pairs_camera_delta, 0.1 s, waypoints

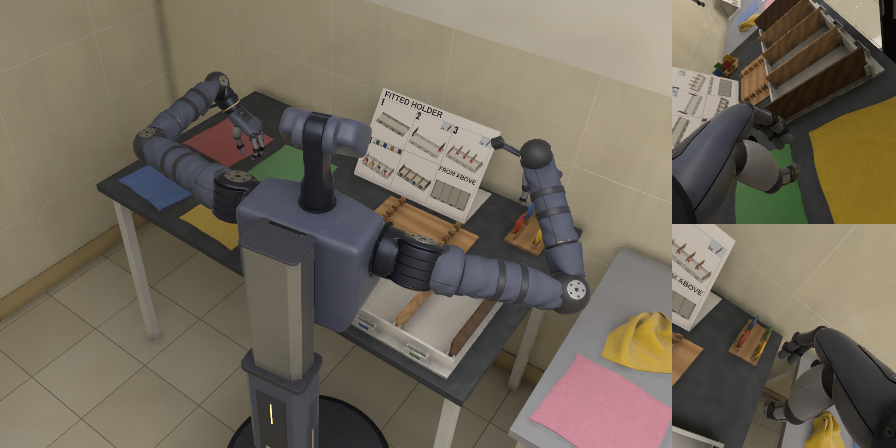R 492 -75 1673, -4 72 69, 62 -53 58, 58, tips 15 11 124, 24 82 126, 6 85 125, -10 40 66, -21 39 60. L -262 -214 1984, -2 75 66, -88 -33 35, 26, tips 15 -27 124, 23 -68 125, 6 -67 125, -10 -40 66, -21 -39 59. Base. Camera 1336, 2 -75 -66

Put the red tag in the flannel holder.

R: position x=+2 y=-1 z=+11 rotation rx=+1.1 ry=+3.4 rz=+3.0 grip=-14 thumb thumb_x=+0 thumb_y=+9 thumb_z=+0 index index_x=+0 index_y=-7 index_z=+0 middle middle_x=+0 middle_y=-8 middle_z=+0 ring ring_x=+0 ring_y=+0 ring_z=+0 little little_x=+0 little_y=+0 little_z=+0 | L: position x=-1 y=+1 z=+0 thumb thumb_x=+0 thumb_y=+1 thumb_z=+0 index index_x=+0 index_y=+0 index_z=+0 middle middle_x=+0 middle_y=+0 middle_z=+0 ring ring_x=+0 ring_y=+0 ring_z=+0 little little_x=+0 little_y=+0 little_z=-1 | base forward=+0 left=+0 turn_left=+0.0
